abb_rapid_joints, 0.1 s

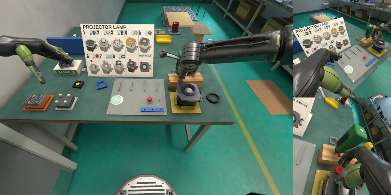R joints 111 32 -124 100 64 -66 99, 561 -178 127, 0 -1 -100, 92 -39 0, 30, tips 15 24 125, 24 69 125, 6 69 125, -10 40 66, -21 39 59. L joints 54 71 -26 100 111 -79 17, 440 293 287, -21 -54 -82, -93 36 1, 96, tips 15 12 123, 21 -106 124, 4 -106 125, -13 -107 122, -28 -104 102. Torso joints 398. Base. Head -1 51. Camera 99 1 553, 63 -1 -78, -2 -100 0
T_ROB_R: MoveAbsJ [111.3,32.0,-124.1,100.1,64.4,-66.4,99.4], vmax, fine, tool0;
T_ROB_R: g_MoveTo 29.7;
T_ROB_R: Set_thumb [14.6,24.5,124.7];
T_ROB_R: Set_index [24.3,69.3,125.0];
T_ROB_R: Set_middle [6.4,69.0,125.3];
T_ROB_R: Set_ring [-9.9,40.2,66.0];
T_ROB_R: Set_little [-21.5,38.8,59.0];
T_ROB_L: MoveAbsJ [53.6,70.9,-26.2,99.9,111.0,-79.4,16.9], vmax, fine, tool0;
T_ROB_L: g_MoveTo 96.0;
T_ROB_L: Set_thumb [15.0,12.0,123.1];
T_ROB_L: Set_index [21.1,-105.7,124.2];
T_ROB_L: Set_middle [4.0,-106.2,125.3];
T_ROB_L: Set_ring [-12.6,-106.9,121.5];
T_ROB_L: Set_little [-28.1,-104.4,102.2];
Set_torso [398.0];
Set_base [0.0,0.0,0.0];
Set_head [-0.9,50.8];

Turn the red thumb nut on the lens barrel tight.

T_ROB_R: MoveAbsJ [110.4,38.7,-123.5,101.9,62.5,-53.2,79.0], vmax, fine, tool0;
T_ROB_R: g_MoveTo 29.4;
T_ROB_R: Set_thumb [14.7,24.5,124.8];
T_ROB_R: Set_index [24.2,68.5,125.0];
T_ROB_R: Set_middle [6.3,69.0,125.3];
T_ROB_R: Set_ring [-10.0,40.2,66.4];
T_ROB_R: Set_little [-21.3,38.8,58.6];
T_ROB_L: MoveAbsJ [53.4,70.9,-26.1,99.9,111.0,-79.3,16.7], vmax, fine, tool0;
Set_base [0.1,0.1,0.0];
